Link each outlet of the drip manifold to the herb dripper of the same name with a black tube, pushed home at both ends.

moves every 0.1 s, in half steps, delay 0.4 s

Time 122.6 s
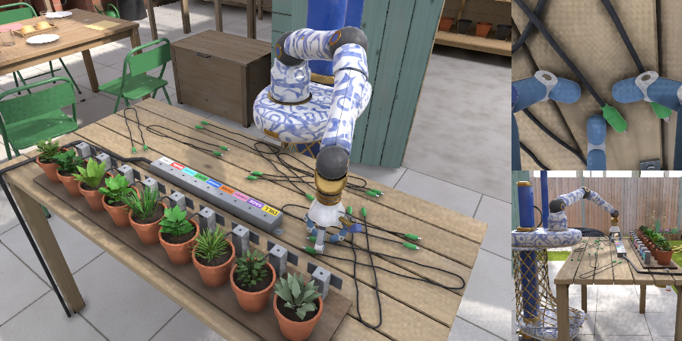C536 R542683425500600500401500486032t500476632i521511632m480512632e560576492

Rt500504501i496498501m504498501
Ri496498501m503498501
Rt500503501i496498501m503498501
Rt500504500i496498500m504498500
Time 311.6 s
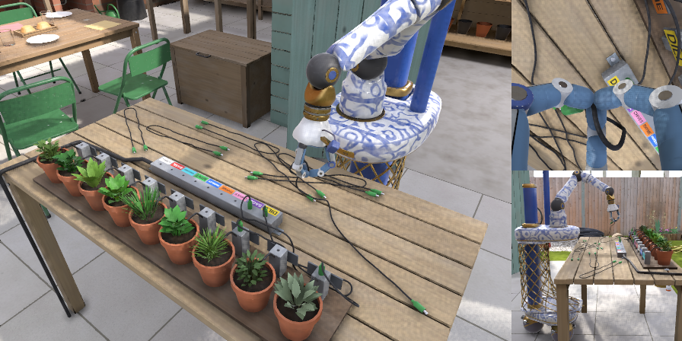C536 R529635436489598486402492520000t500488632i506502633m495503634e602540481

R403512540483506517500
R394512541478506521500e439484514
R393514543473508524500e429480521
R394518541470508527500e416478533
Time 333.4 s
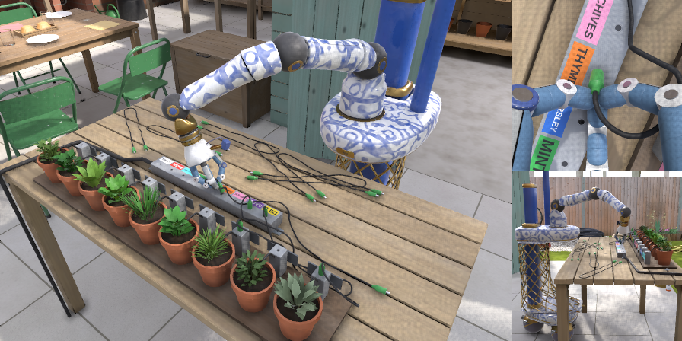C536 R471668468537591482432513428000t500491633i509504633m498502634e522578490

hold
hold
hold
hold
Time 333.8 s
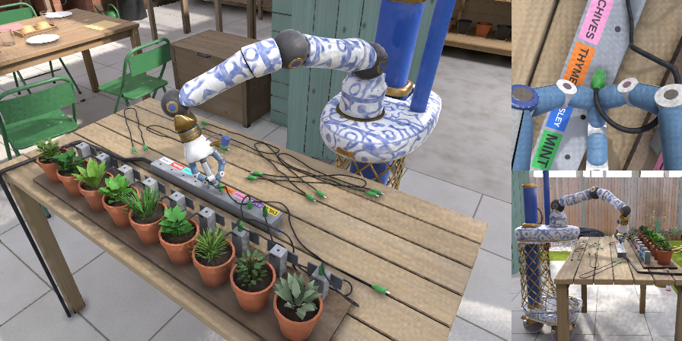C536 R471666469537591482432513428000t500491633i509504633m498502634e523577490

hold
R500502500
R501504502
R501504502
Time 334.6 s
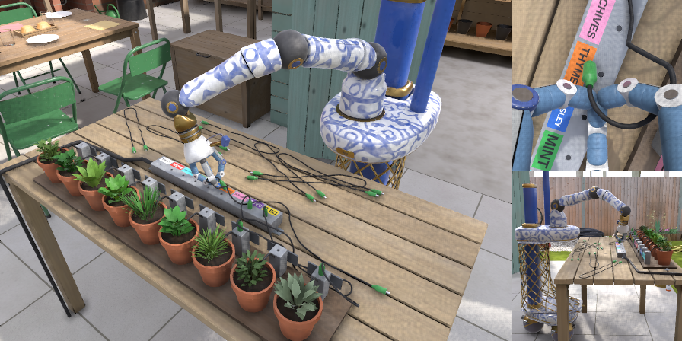C536 R471667469537591482432513428000t500491633i509504633m498502634e522577490

R503498500t500505496i492496494m508495493
R506498501t500501498i497499497m500499496
R506498501t500495499i503502499m492504498
R507498500t500494500i505503500m489506499
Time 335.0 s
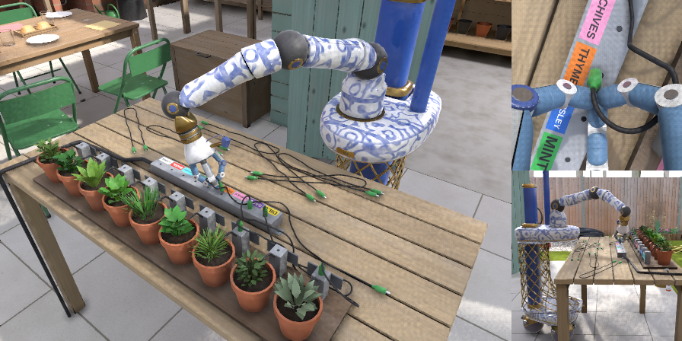C536 R471667469537591482432513428000t500491633i509504633m498502634e522577490

R509500499t500495500
R510500497
R509500499i501501500
R506498498
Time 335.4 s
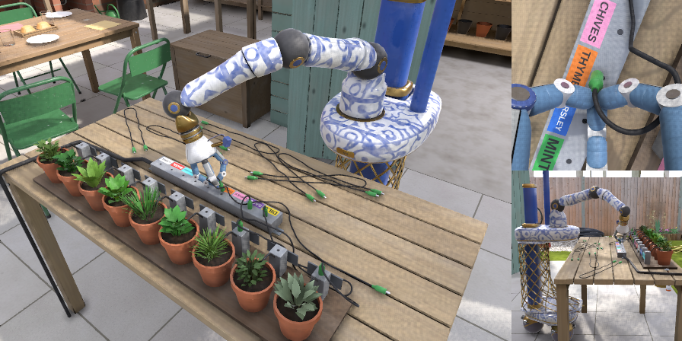C536 R472667469537591482432513428007t500487633i510506632m492505632e523576490

hold
hold
hold
R500504500
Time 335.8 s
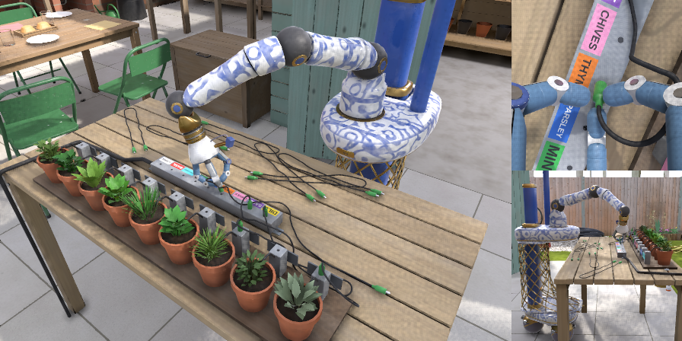C536 R474667469537591482432513428015t500485633i513507633m487508633e525574489

R500504497
R500502497
hold
hold
Rt500505500i495497500m504497500
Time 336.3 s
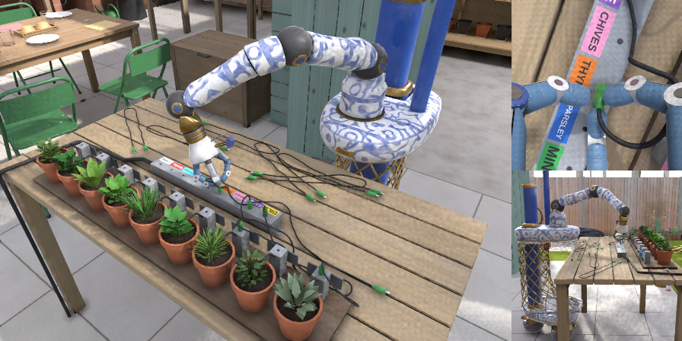C536 R474667469537591482432513428015t500485633i513507633m487508633e525574489

hold
Rt500505500m505497500
Rt500505500i500500499m500501499
Rt500502500i500501499m500501499
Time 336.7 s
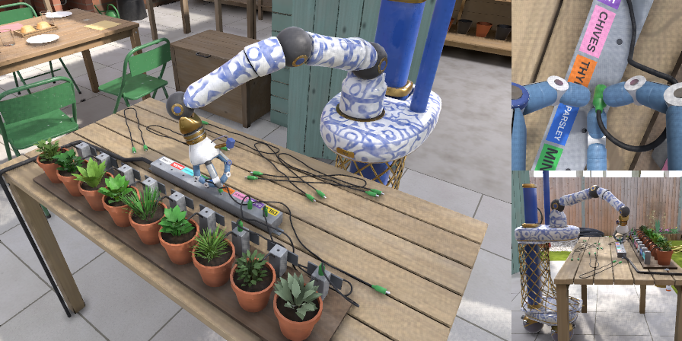C536 R474667468537591482432513428015t500485633i513507633m487508633e525575489

Rt500502498i494498497m506498497
Rt500504496i491495495m509495495
Rt500505496i490494494m511494494
Ri489494493m511494493
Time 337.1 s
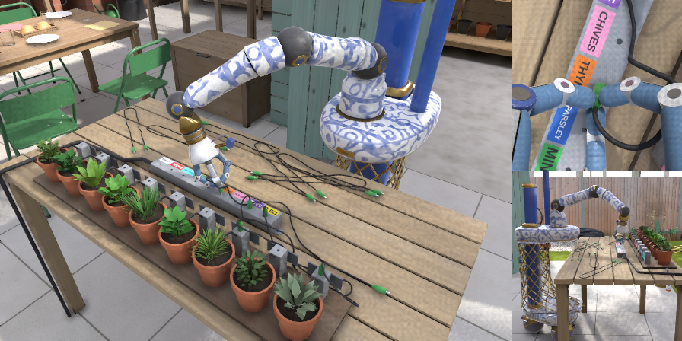C536 R474667468537591482432513428007t500491633i511506633m488506633e525575489

Ri490495493m510495493
Rt500506495i489495492m511494492
Rt500507495i488494492m512494492
hold
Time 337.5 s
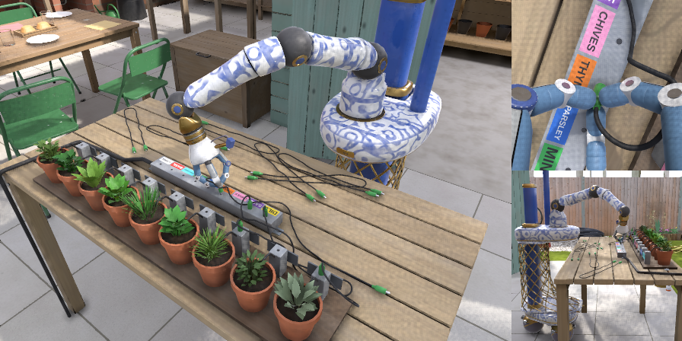C536 R474667468537591482432513428007t500490633i511505633m488506633e525575489

R500500500501500504500t500508494i487494491m513494491
R502498496507500513500
R504498495511500519500t500507495i488494492m512494492
R504500495512500523500t500506496i489495493m511495493
R505500494510500525500t500507495i489495492m512494492
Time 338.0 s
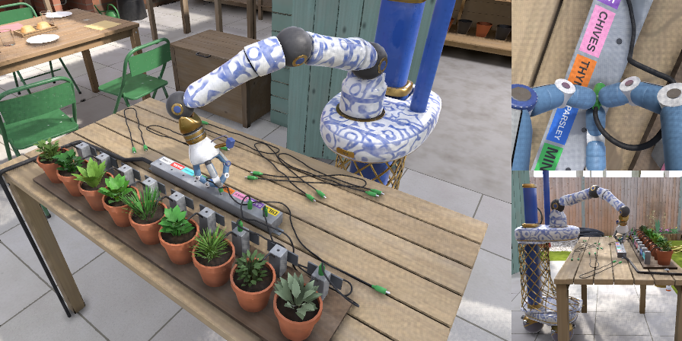C536 R474667468535592482432512428007t500490633i510505633m488506634e525574488

R508500494510500525500i488494491m513494491e550476464
R508502494512500523500t500508494i487493490m514493490
R507506493511502522500
R505508494510500517500
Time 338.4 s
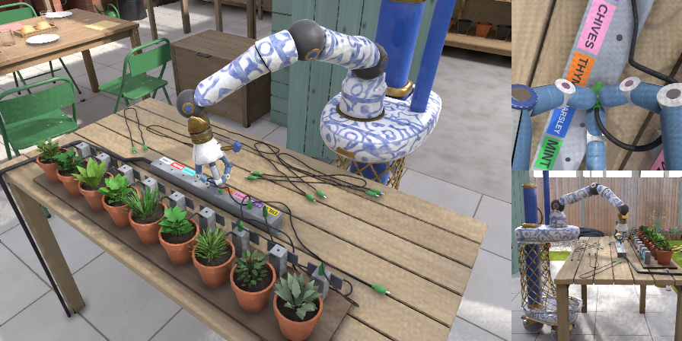C536 R474667467520597490430507429007t500490633i510505634m488506634e534567483

R504506495508500514500
R502506496504500509500
R502506499502500503500
hold
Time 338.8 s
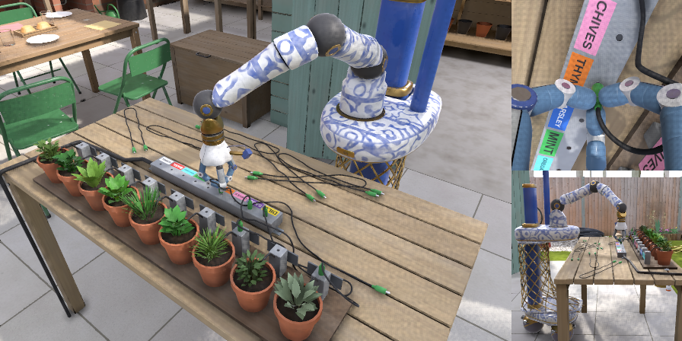C536 R475667467505600496429501429007t500490633i510505634m488506634e541564477

hold
hold
hold
hold
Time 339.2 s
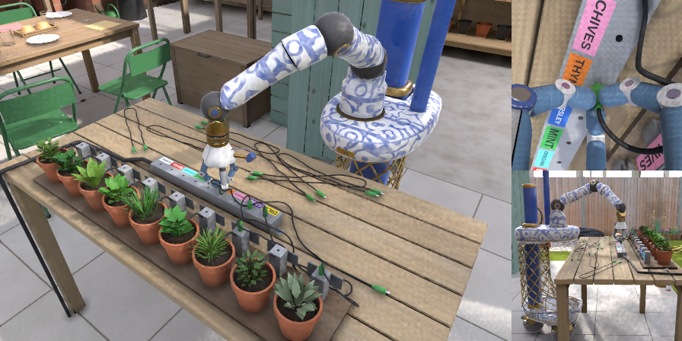C536 R475667466500600500429499429007t500490632i510505634m488506634e546563475

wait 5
R500512500
R501516502t500510493i484492487m516491487
R501518502m517491487
R503522500i483491487
R503524500
R503524500
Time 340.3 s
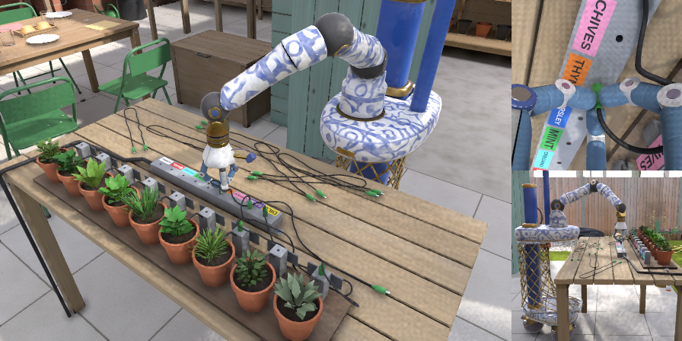C536 R475668466499600500429499429007t500490632i510505634m488506634e546563475

hold
hold
R500518500
hold
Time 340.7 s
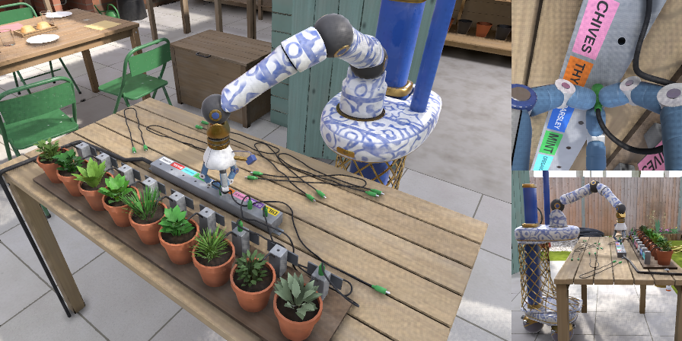C536 R475669466499600499429499429007t500490632i511505633m488506633e545564474

hold
R500512500i484492488
R500508500t500505495i489495491m511495491
R500504500t500494499i501502497m500501497
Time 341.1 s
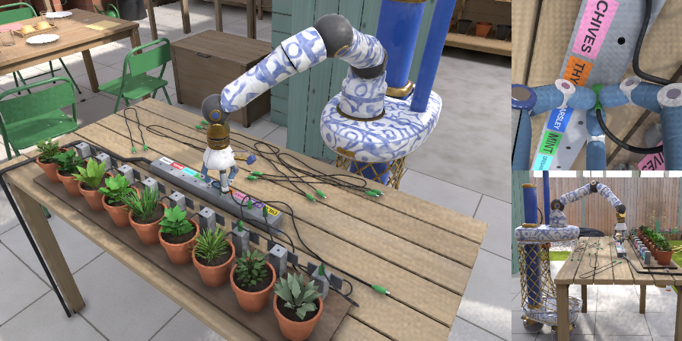C536 R475669466499600499429499429007t500490632i511505633m488506633e545564475

R500500500t500486501i509507499m492506499
R500496500t500485502i511508500m491507500
R499494498t500491501m491506502
R499494498m496502501
R500494500i501500501
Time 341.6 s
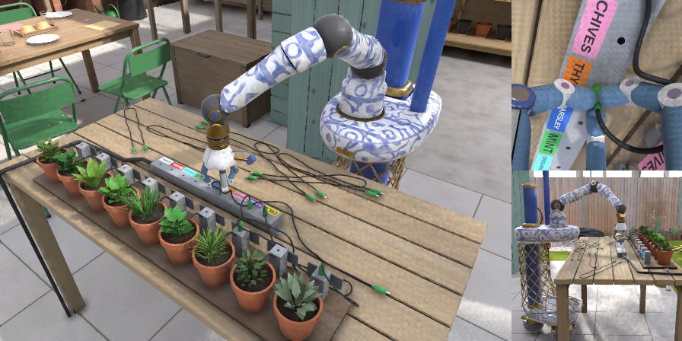C536 R475669466500600500429500429009t500488631i511505631m488506631e545564475

R501488502
R500482500
R500472500
R500462500
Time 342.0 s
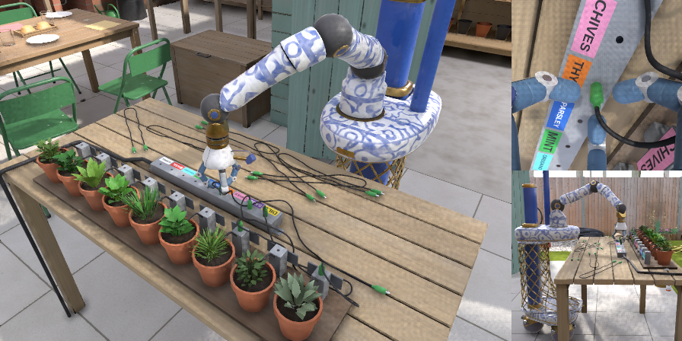C536 R475668466500600500429500429032t500476633i521512632m479512633e545564475

R502454503
R505454506e516478506
R505458506
R506466508
